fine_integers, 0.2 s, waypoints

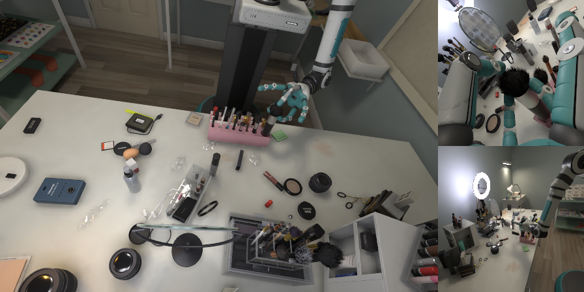R 651 46 202, 70 -70 -14, -11 9 -99, 47, tips 0 -26 144, 89 -29 145, 23 26 146, -22 25 145, -89 -29 145. Base. Camera 1191 -197 661, -60 8 -80, -6 99 14
65061,4642,20205,-7968,19010,-16562,4690,0,-2600,14352,8936,-2886,14533,2316,2630,14577,-2221,2481,14546,-8916,-2894,14490,0,0,0

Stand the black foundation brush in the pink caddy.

65028,4551,19606,-7964,18988,-16564,3219,0,-2445,14225,8931,-2877,14538,1408,2363,14356,-1328,2220,14357,-8959,-2928,14455,-2,-4,1
